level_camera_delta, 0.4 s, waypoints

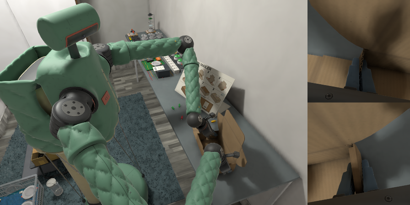R 348 958 547, 52 85 8, 15 0 -99, 14. L 331 944 775, 69 72 9, 12 0 -99, 2. Base. Camera 989, -4 65 76, 100 5 0

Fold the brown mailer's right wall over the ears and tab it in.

R502519500501500494500 L501503500501500496498 B500500500
